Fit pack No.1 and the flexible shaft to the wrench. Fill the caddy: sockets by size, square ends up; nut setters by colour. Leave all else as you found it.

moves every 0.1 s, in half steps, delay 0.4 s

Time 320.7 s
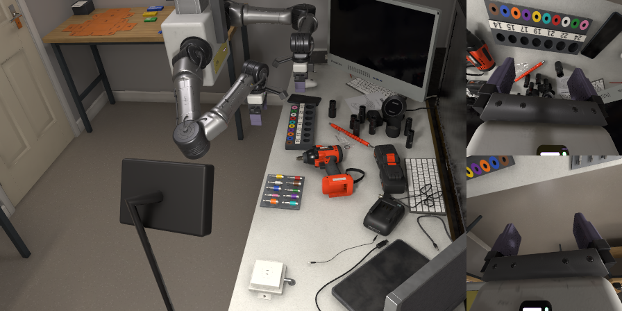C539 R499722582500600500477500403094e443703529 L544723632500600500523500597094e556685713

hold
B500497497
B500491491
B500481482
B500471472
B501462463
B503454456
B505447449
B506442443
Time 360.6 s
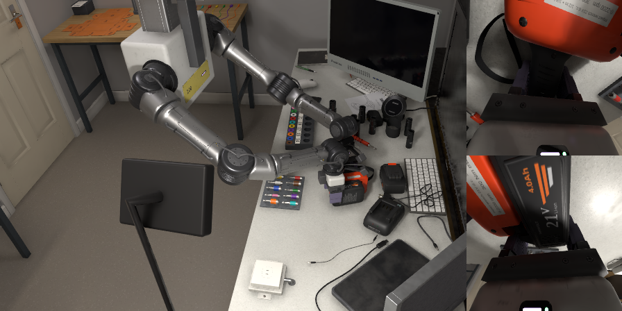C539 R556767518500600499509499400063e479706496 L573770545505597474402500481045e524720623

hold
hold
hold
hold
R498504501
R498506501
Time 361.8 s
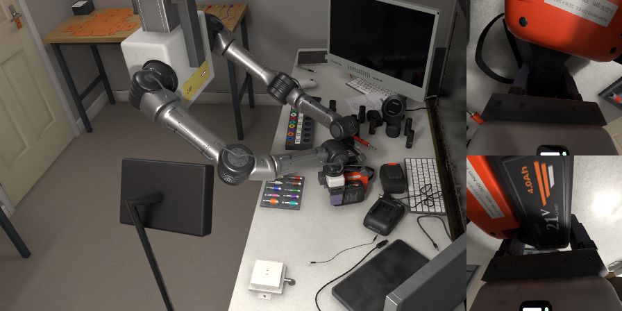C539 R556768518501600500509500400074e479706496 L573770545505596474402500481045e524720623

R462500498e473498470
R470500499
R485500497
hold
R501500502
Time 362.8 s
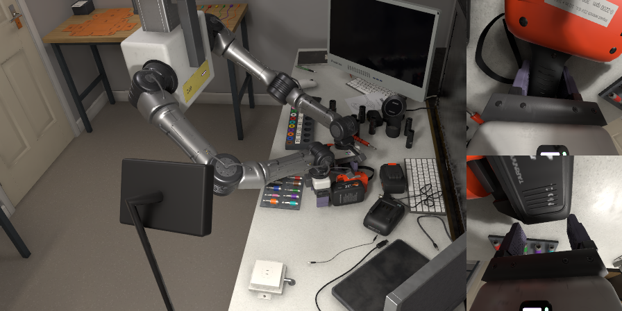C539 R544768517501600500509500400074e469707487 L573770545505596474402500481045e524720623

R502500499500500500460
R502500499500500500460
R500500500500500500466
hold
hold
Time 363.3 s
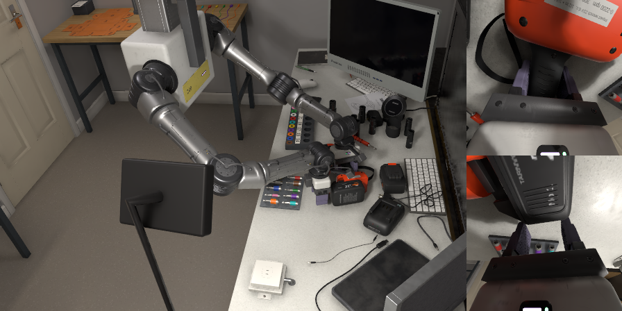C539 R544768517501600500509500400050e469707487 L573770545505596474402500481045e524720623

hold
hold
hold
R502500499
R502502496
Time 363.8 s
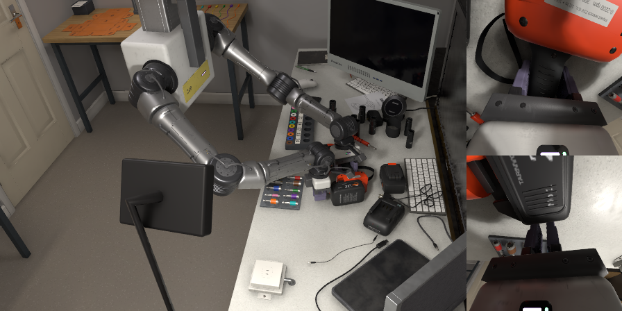C539 R545768517501600500509500400012e470707487 L573770545505596474402500481045e524720623

R503504495
R502506493
R502506493
R502506493
hold
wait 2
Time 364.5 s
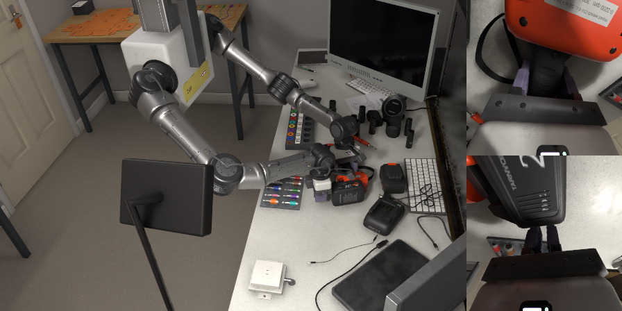C539 R545769516501600500509500400012e470707487 L573770545505596474402500481045e524720623

R503500500
R507500499
R511500501
R511498501
R511500501
R511500501
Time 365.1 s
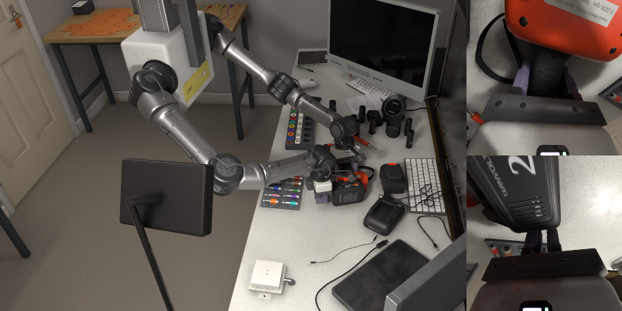C539 R546770515501600500509500400012e470707487 L573770545505596474402500481045e524720623

R513500503
R511498501
R511500501
R513500500
R514500501
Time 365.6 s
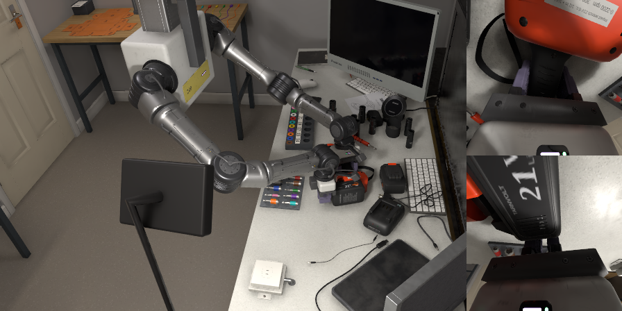C539 R549770515501600500509500400012e472707490 L573770545505596474402500481045e524720623

R514498501
R513498503
R513498503
R514500501
R514500501
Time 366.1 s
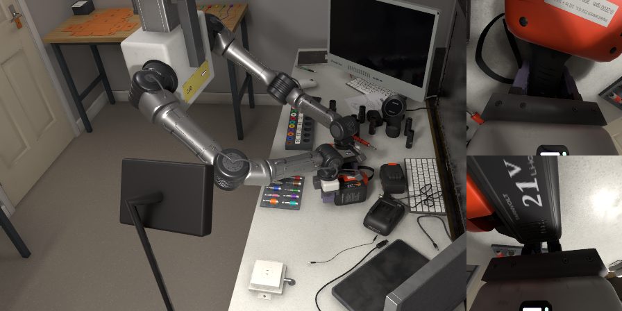C539 R552770515501600500509500400012e474707492 L573770545505596474402500481045e524720623

R513500503
R513500503
R514500501
R511500501500498500500
hold
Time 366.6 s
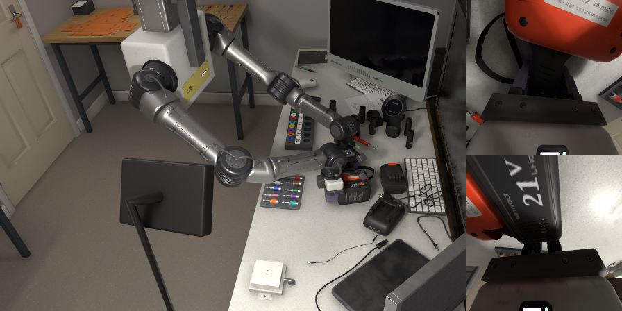C539 R555770516501600500509500400012e477706495 L573770545505596474402500481045e524720623

hold
R496498501 L496498498500506500518
R487494500
R486478499 L496496498
R489462496 L497492500
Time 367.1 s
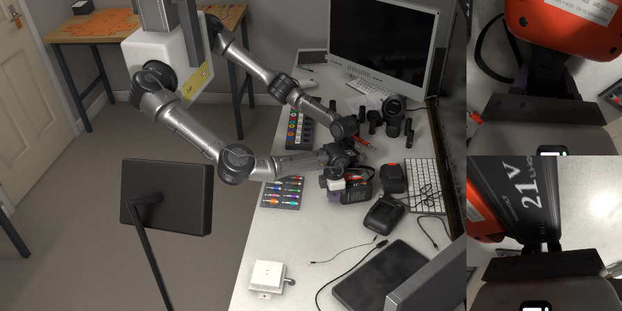C539 R556770516500600500510500400012e479706496 L574770545505596474402500479045e524719623

R496446498500504500500 L501478502
R501440502500508500500 L503456503
R506448508500520500500 L507430512503498500500
R507462512501532502540e511482501 L517416527507494502464
R514472523501538502540 L534424550508490504500
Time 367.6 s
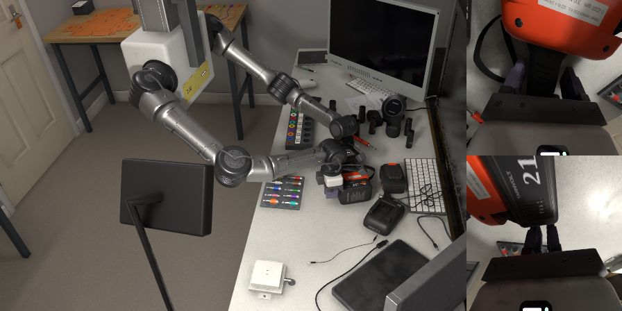C539 R554764515501600500509500400012e477705493 L573769545505596474402500481063e524720624

R519478526500540500540 L546446571511488504500
R520490533500540500540 L553470586514486504500
R518496534500538500540 L557488591514486504500e527480542
R520500533500538500540 L558498592512486505500e526480544
R522500533500538500534 L558500592512486505500e522480539
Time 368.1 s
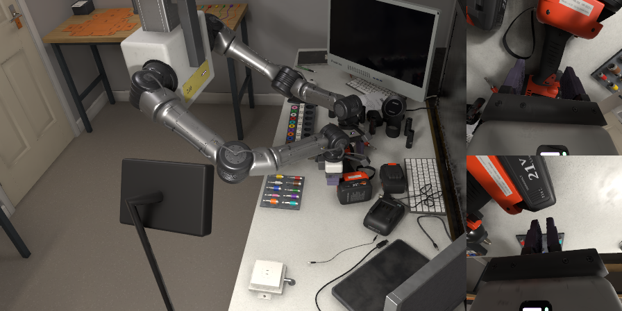C539 R556752519500600500484500401012e478700492 L578751552504598479403499476063e529715628

R522500533500538500500 L557506591514484504500e517480533
R522500533500538500500 L553516586513486503500
R521500532500538500500 L542538569511488504500
R521500535500538500500 L530558548510488502500
R520500533500538500500 L515558524507492502500
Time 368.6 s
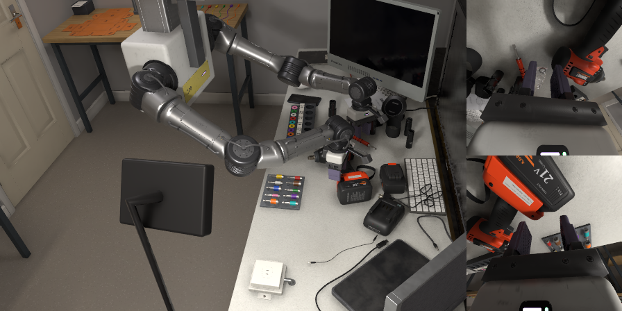C539 R562751528500600500450500413057e484701500 L594748577502600491407499463027e536710639

R520500533500538500500 L505546509503498500500
R521500532500538500500 L503526500
R522500533500538500500
R522500533500538500500 L500500500
R520502533499538498500
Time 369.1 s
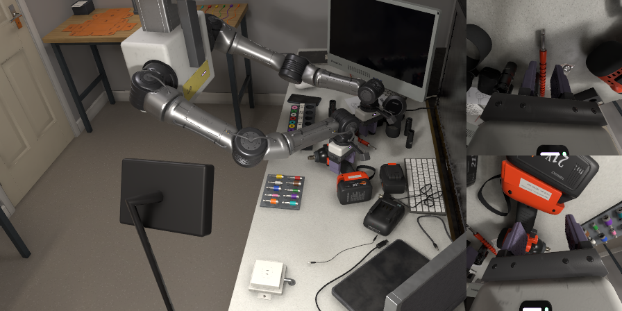C539 R567751537500600500423500436068e490701509 L602760591500600500411499454027e537708641

R515512524499536498500
R507520512500532500500
R503516503500520500500
hold
R500502500
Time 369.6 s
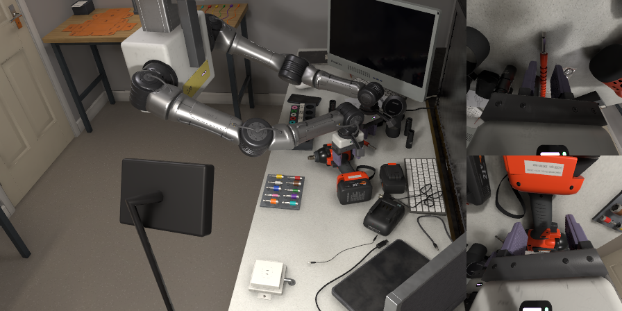C539 R573752545500600499405500467068e495701521 L602762591500600500411500455027e537709640

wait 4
L499502498
hold
hold
hold
L501506502500486500500
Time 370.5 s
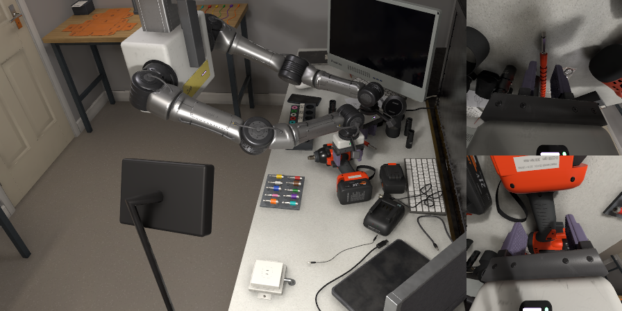C539 R574755546500600500402500479068e495702524 L602762591500600500411500455027e537709640

R500502500 L501512504500474500500
R500520503500502500500e501500504 L500522503500476500500
R499540506501504502500 L500530503500482500500
R498554504 L500538500500490500500
R498560501 L500540500
R500550500 L500532500
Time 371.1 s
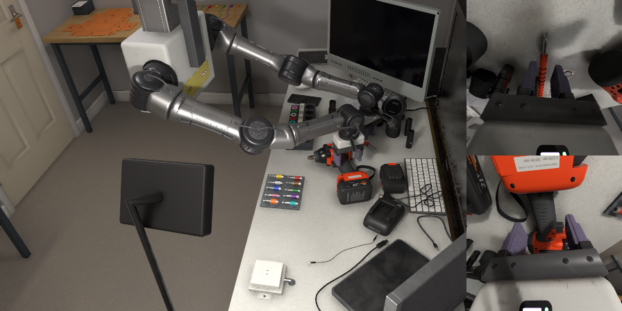C539 R574755546500600500402500479068e495702524 L602763591500600500415500447027e536710639

R500532500 L500520500
R501516502500500497500 L502508499
hold
L500500500
R500498500500500500464 L500500500500500500472
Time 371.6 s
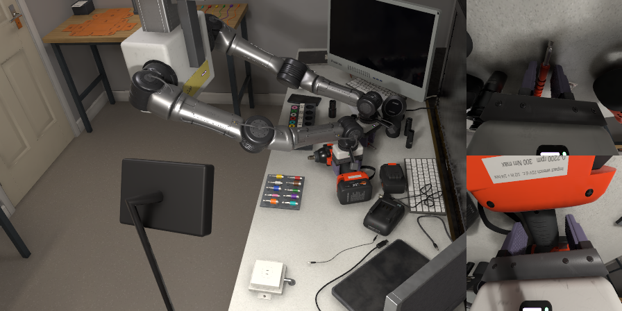C539 R573768547499600500402499481068e495704530 L602773591500600500420500439027e535710635

hold
R500500500 L500502500
hold
hold
hold
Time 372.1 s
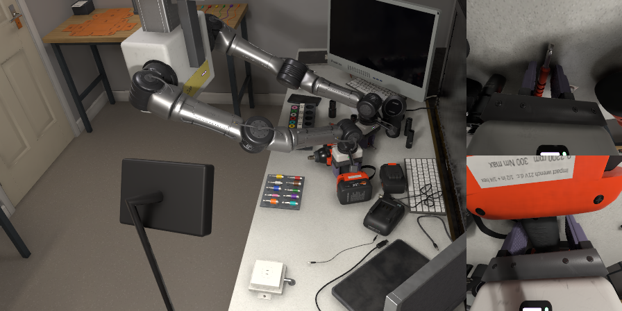C539 R573770547500600500402500481068e495705531 L602774591500600500420500440027e535710635

hold
hold
hold
hold
L500476500
